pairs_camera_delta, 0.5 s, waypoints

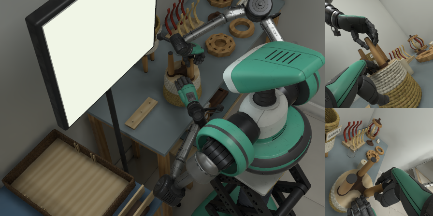R 120 -198 1765, 5 62 78, 59 -64 48, 16, tips 12 32 123, 21 63 125, 4 62 124, -12 59 122, -28 60 109. L 112 -85 1837, -15 -17 97, 27 94 20, 79, tips 15 0 124, 22 -94 125, 4 -94 125, -12 -94 121, -28 -95 107. Base. Camera 1506, -4 -62 -78

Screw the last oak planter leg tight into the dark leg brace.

R: position x=+1 y=+0 z=+2 rotation rx=+1.9 ry=+26.4 rz=+32.0 grip=-15 thumb thumb_x=+10 thumb_y=+26 thumb_z=-10 index index_x=-1 index_y=-15 index_z=-5 middle middle_x=+1 middle_y=-8 middle_z=-3 ring ring_x=+0 ring_y=+0 ring_z=+0 little little_x=+0 little_y=+0 little_z=+0 | L: position x=+0 y=+4 z=+4 rotation rx=-0.8 ry=+0.5 rz=-0.1 grip=-15 thumb thumb_x=+0 thumb_y=+0 thumb_z=+1 index index_x=-1 index_y=+2 index_z=+1 middle middle_x=+0 middle_y=+14 middle_z=-1 ring ring_x=+0 ring_y=+1 ring_z=+0 | base forward=+0 left=+0 turn_left=+0.0
